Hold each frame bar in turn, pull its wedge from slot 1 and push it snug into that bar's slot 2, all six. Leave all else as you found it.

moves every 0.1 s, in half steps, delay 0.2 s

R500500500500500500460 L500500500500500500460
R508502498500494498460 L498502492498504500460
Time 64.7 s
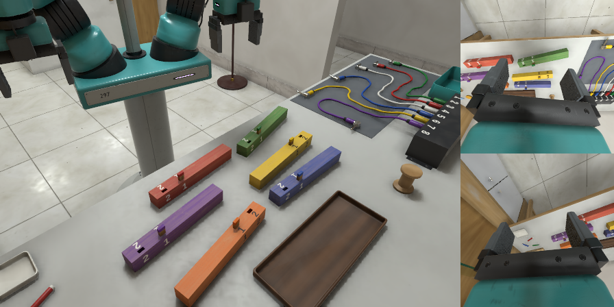C540 R412570381500600500586500551094 L504570433500600501586500551094

R522504495500486496460 L493504480496510500460
R536508491500476494460 L489508468492516500464
R546512487498468490460 L487512460490522500500
R550514484498464488460 L487516456490524500500
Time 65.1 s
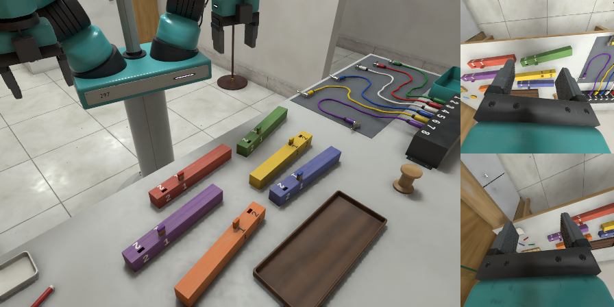C540 R415571380502600500582498557071 L503571430500600499589501546069

R550516484500462490464 L487518456490526502500
R550518486500464490500 L489518456488526502500
R550520484498464490500 L489520456488524500500
R548520484498462488500 L487522456488524500500
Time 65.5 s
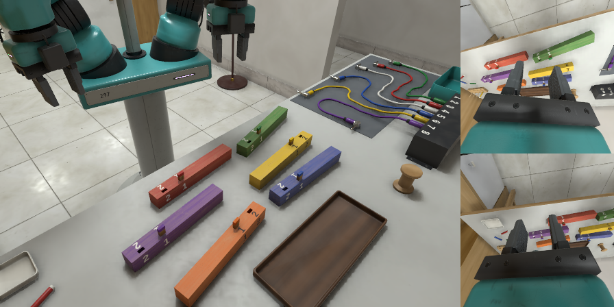C540 R426574376509600501563493577035 L500574421497600491596505529046

R548520484500462488500 L487524456488524500500
R548522484500464490500 L489524458490524500500
R548524486498464490500 L489524460490524502500
R546524487498464488500 L489524460488526502500
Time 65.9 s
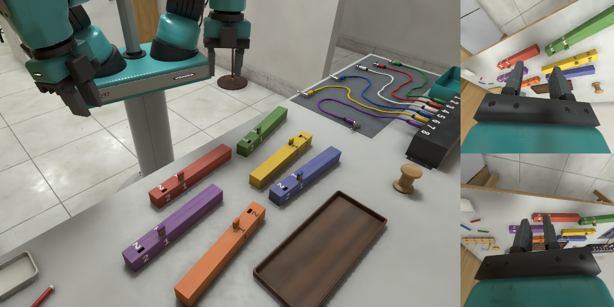C540 R436579373517599504538490592022 L497579411495598483599507510046

R544524485500464488500 L489526460488526500500
R546526485500464490500 L489526460488524500500
R546526487498464490500 L487526462488524500500
R544526489498464490500 L487528462490524500500
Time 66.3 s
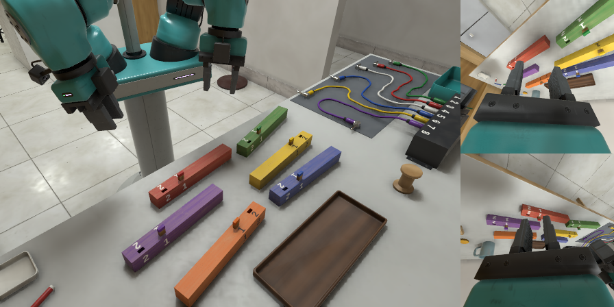C540 R446584370523597509511488599022 L495585403490597477599508490046

R542526489500464490500 L487528462490524502500
R544528489500464488500 L487528462488526502500
R544530489500462488500 L487528462488526500500
R542530491500462490500 L487530464490524500500
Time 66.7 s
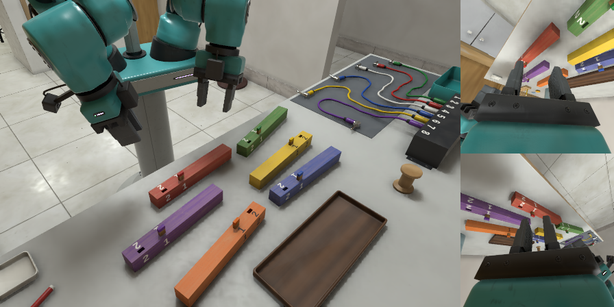C540 R455589368526595514486489598022 L492590396485595473596508474046

R542530493498464490500 L487530466490524500500
R542532495498464488500 L485530464488524500500
R540532497500464488500 L485530466488524502500
R538534501500464490500 L485532468490524502500
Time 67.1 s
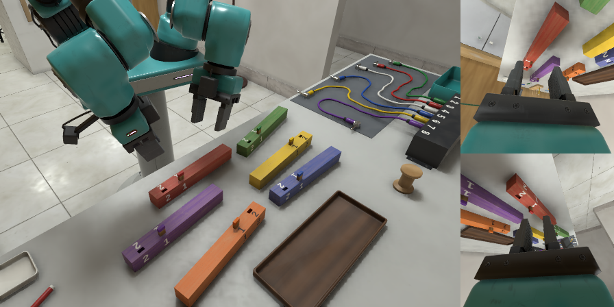C540 R466596365529593522455493589022 L489597387478592468588505453046

R538536505498464490500 L483532469490524500500
R532532509498468490500 L481528475490522500500
R522524511500476492500 L485522482492516500500
R510514508500486496500 L492512488494510500500
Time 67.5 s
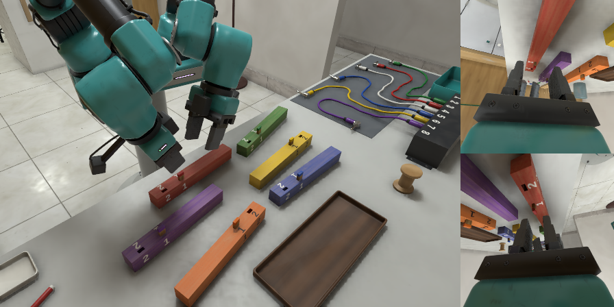C540 R474604366529591530432498573022 L485604380471589465578501438046

R504506504
hold
R500500500
hold
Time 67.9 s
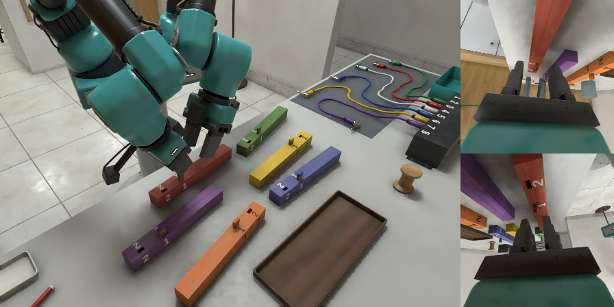C540 R476607367529590532426500567022 L483606378468588464574499433046

R500506500 L498512498
R500514502500498500500 L494530496502500500500
R502522502 L490544492
R502526502 L490550490
R502524502 L492546490
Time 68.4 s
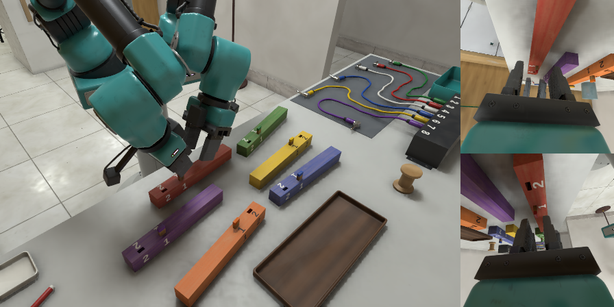C540 R476608367529590532426500567022 L483609377468588465574500433046

R502518502 L494536494
R500510502 L496520496
R500504500
hold
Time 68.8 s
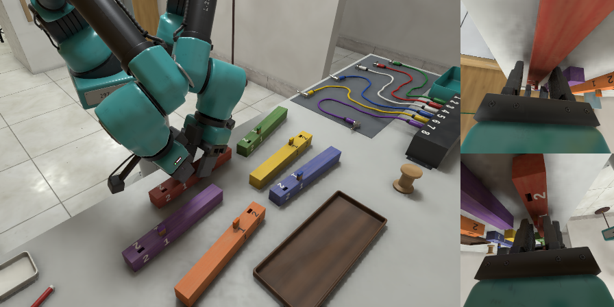C540 R477612368529590533425500566022 L481618376468588465574500433046

R500500500500500500478 L500498500500500502460
L500500500500500502460
L502500500500500500460
hold
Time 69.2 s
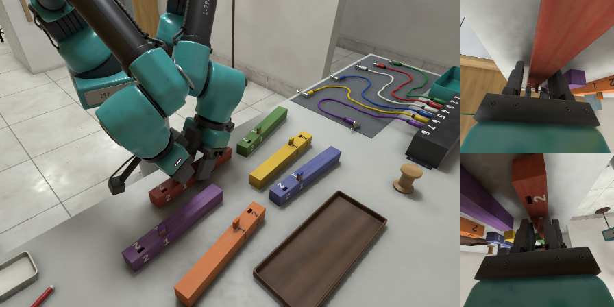C540 R477613368529590532425500567021 L481620375468588465574501433040

hold
L500500500
L500502500
L500506500
L500510500
L500512500
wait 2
R500492500
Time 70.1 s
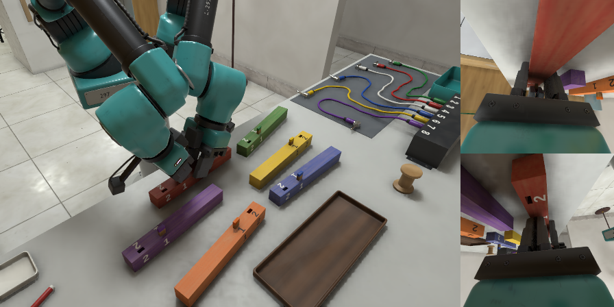C540 R477613368529590532425500567005 L481620375467588465574501433029

R500482500
R500466500
R498460498
R496468496
R492474488
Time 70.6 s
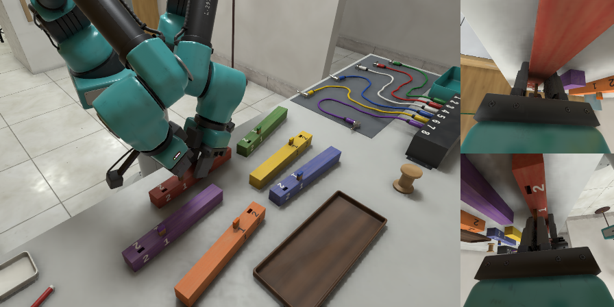C540 R477609368529590532425500567005 L481620375468588465574501433030

R479486475
R467494461
R469502465
R479508475
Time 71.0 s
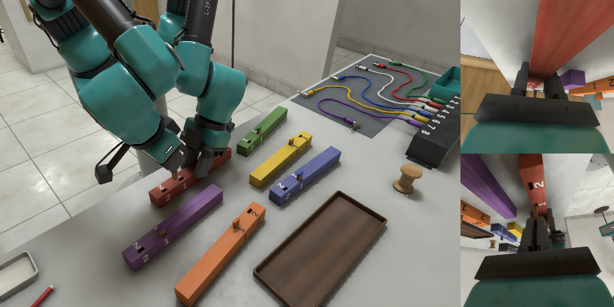C540 R473604364529590532425500567005 L481620375468588465574501433029

R490514488
R496514496
R500512500
R500510500
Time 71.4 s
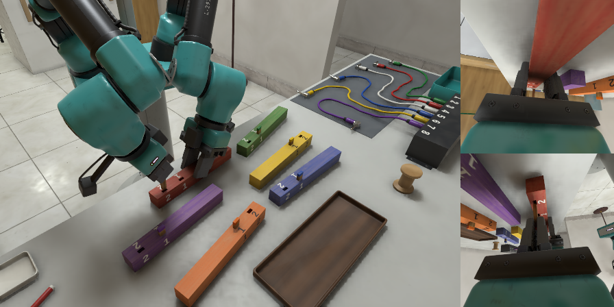C540 R469605360529590533425500567005 L481620375468588465574501433029

R500506500
hold
hold
R500514500 L500506500
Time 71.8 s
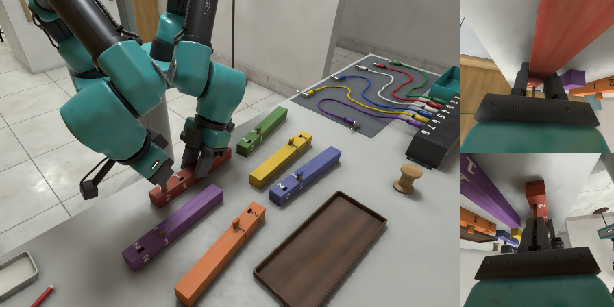C540 R469607360529590532425500567005 L481620375468588465574501433029

R500528500 L500502500
R500530500
R500522500500500500510
R500512500500500500509
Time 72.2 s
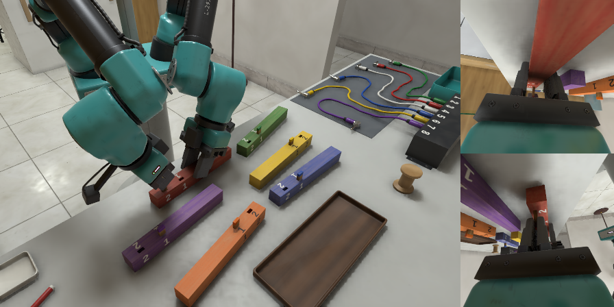C540 R469611360529590533425500567005 L481620375468588465574501433029

hold
hold
R502496500
R506480508
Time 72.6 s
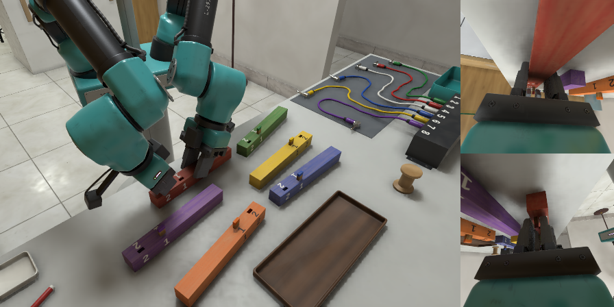C540 R469613360529590533425500567014 L481620375468588465574501433029

R512464514
R510472510
R504492504
hold
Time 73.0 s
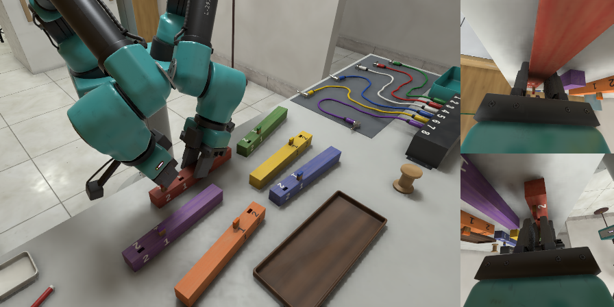C540 R471608361529590532425500566014 L481620375468588465574501433029

R500500500500500500486
hold
hold
hold
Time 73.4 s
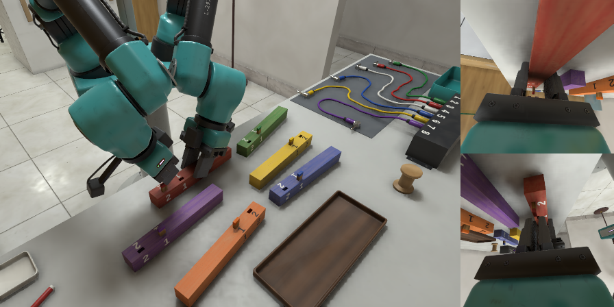C540 R471608362529590533425500567004 L481620375468588465574501433029

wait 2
R500508500
R500516500
R500520500
R500524500
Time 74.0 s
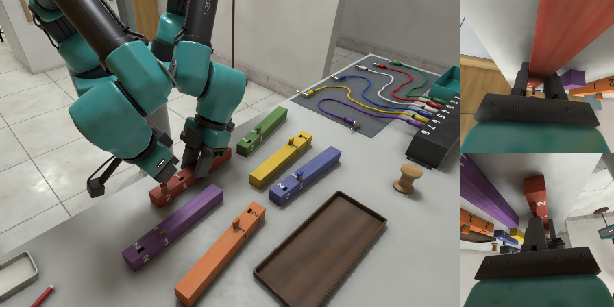C540 R471608362529590533425500567000 L481620375468588465574501433029

hold
R500522502
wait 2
R500506502 L500502500500500500517
R500492502
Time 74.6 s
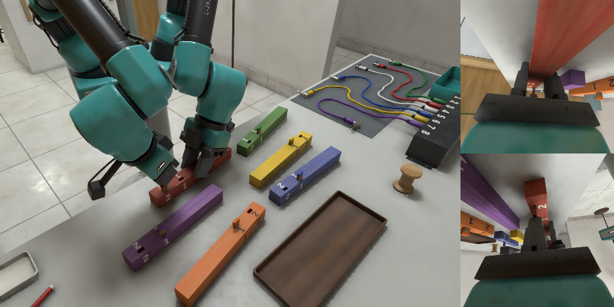C540 R471610361529590532425500567000 L481620375468588465574501433029

R500488502
hold
L500498498
hold
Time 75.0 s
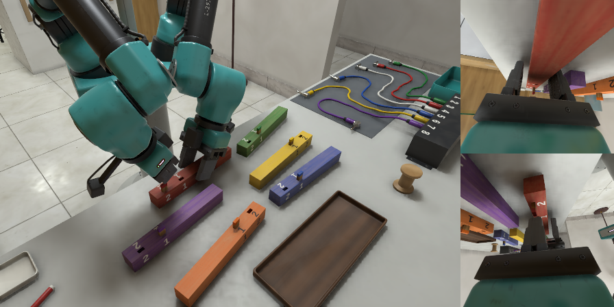C540 R471608362529590533425500567000 L481620375468588465574501433046

L500500500
hold
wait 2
R500492498500500500522 L504468506
R500484494 L508440506
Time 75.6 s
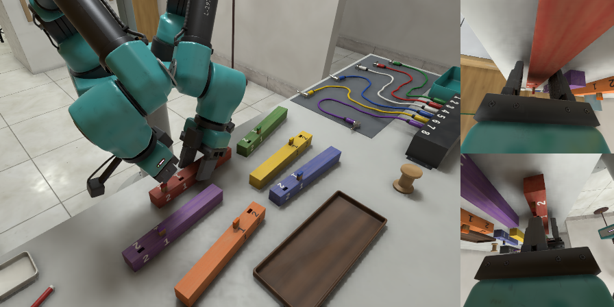C540 R471608362529590533425500566000 L481620375468588465574501433046

R501482474 L505436480
R502488450 L496454450500500500500
R502494430 L492468426
R501498422 L493480410
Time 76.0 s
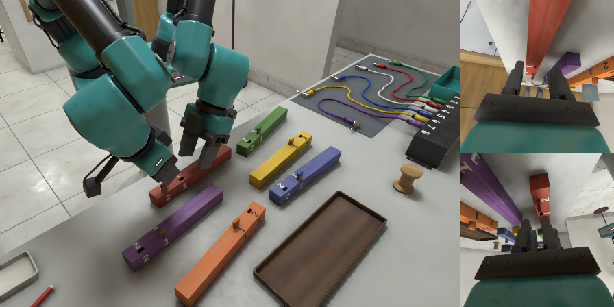C540 R471605358529590532425500567022 L482609372468588465574500433046

R501506420 L493494404
R504508424 L491502408498498500500
R502512438 L494510426
R501512456 L496510446
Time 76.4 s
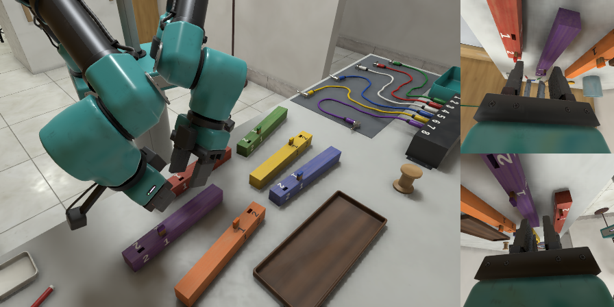C540 R472605341529590533425500566022 L480606353468588465574501433046

R501508478 L499508472
hold
R500500500 L500500500
hold
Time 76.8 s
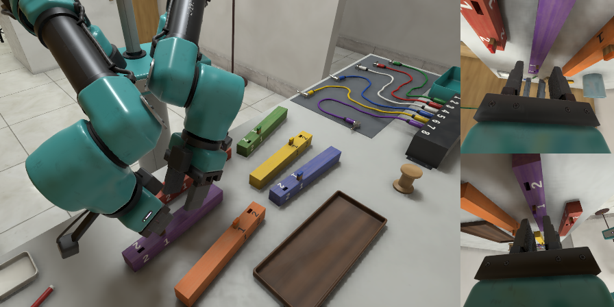C540 R472607333529590533425500566022 L479608344468588464575500433046

R500502500 L498502498
R502508500 L496516496
R504518502500498500500 L494532492
R504524502 L492544490
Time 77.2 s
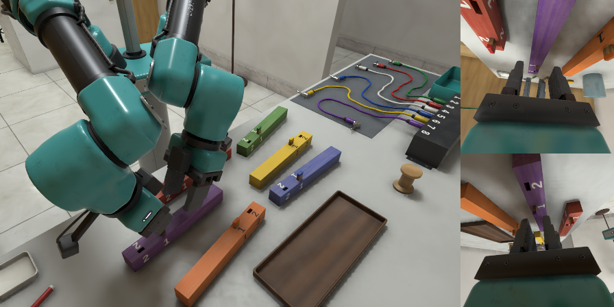C540 R472607333529590533425500567022 L479608343468588464575500433046

R504524502 L490548488
R502520502 L492538490
R502514502 L496526494
L498514496
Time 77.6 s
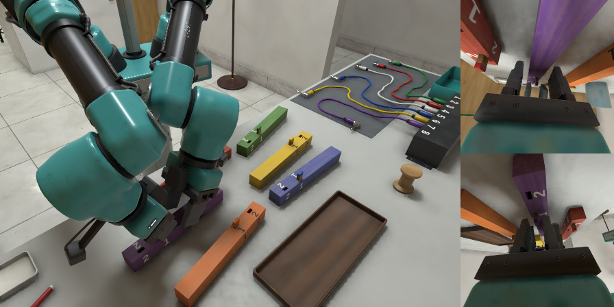C540 R473612333528590533425500566022 L477617341468588464575500433046

R500502500
hold
R500500500500500500478 L500498500502500500460
R500500500 L500500500502500500460
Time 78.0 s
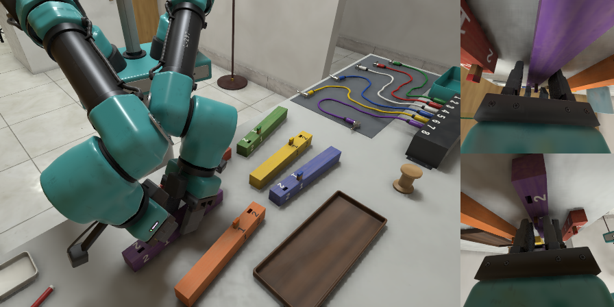C540 R473613333528590533425500566022 L477620341468588464575500433046

L500500500500500500460
L500500500500500500464
hold
hold
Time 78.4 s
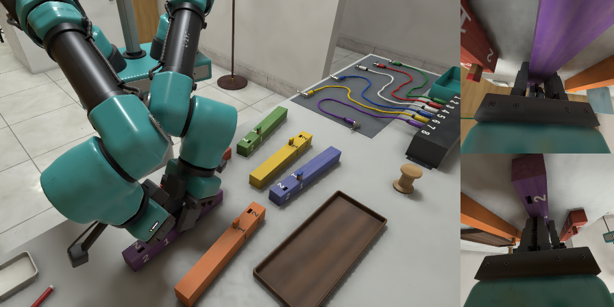C540 R473614333528590533425500566005 L477620341468588465575500433030

L500500500
L500504500
L500510500
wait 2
R500492500
R500482500
R500466500
R498454498
R496464496
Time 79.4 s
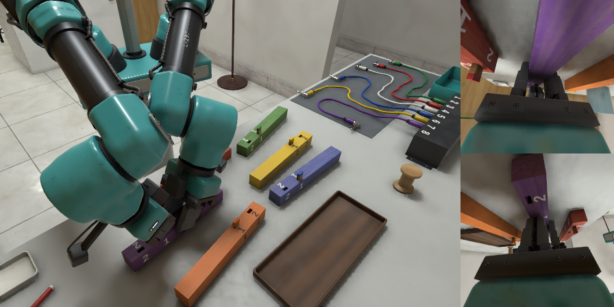C540 R473613333528590533425500566005 L477620341468588464575500433030

R492476490
R479486475
R467494461
R469504465
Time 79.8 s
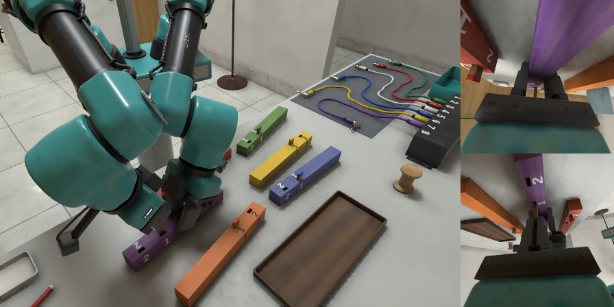C540 R472605332528590533425500566005 L477620341468588465575501433029

R477508475
R490512488
R496514496
R500512498
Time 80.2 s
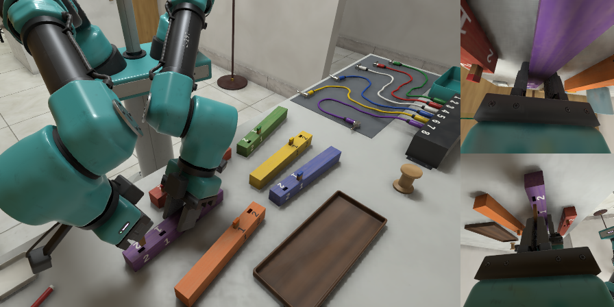C540 R466604326529590533425500566005 L477620341468588465575501433029

R500512498
hold
hold
hold
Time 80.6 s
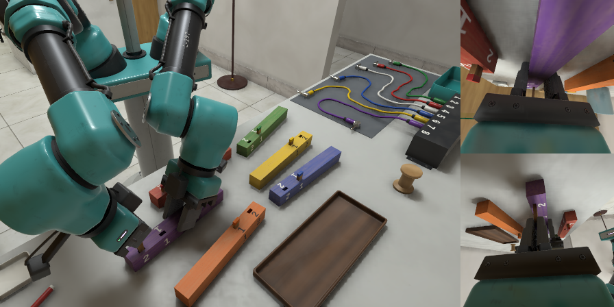C540 R465607325528590533425500566005 L477620341468588465575501433029

R500514500 L498506500
R500528500 L498500500
R500530500
R500522500500500500510
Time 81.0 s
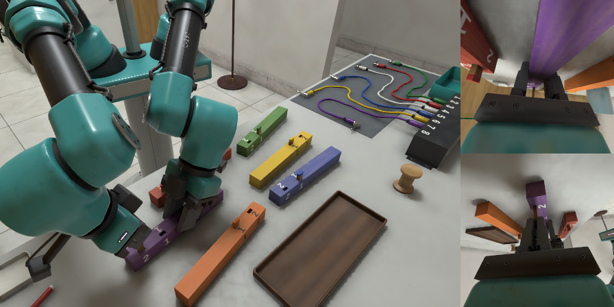C540 R465609325528590533425500566005 L477620341468588465575501433029

R500512500500500500509
hold
hold
R502496502
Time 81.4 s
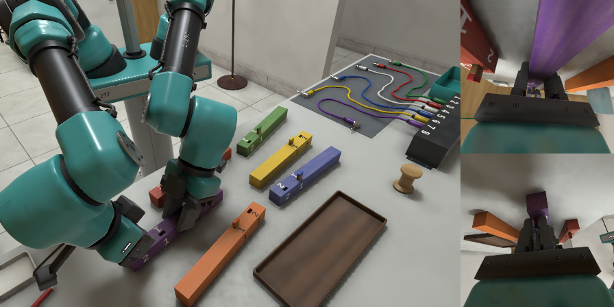C540 R465614325528590533425500566014 L476620341468588465575501433029

R508478508
R512462514
R508472510
R502492504
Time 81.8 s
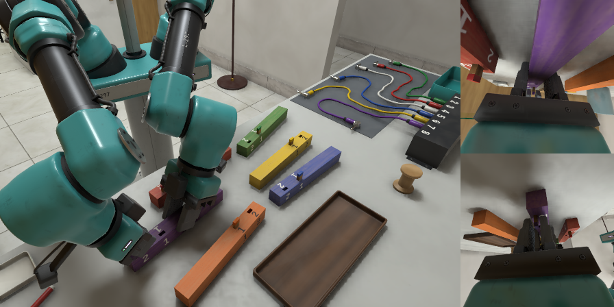C540 R466612326528590533425500566014 L476620341468588465575501433029

hold
R500498500500500498486
R500500500
hold
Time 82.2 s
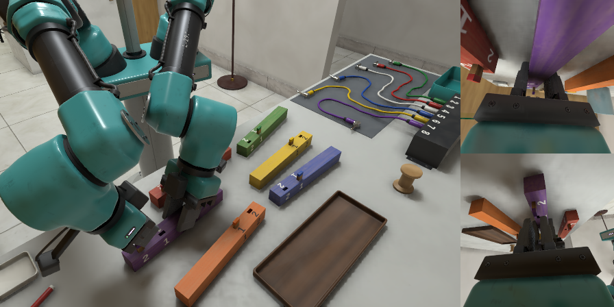C540 R467608327528590533425500566014 L477620341468588465575501433029

hold
hold
hold
R500508500
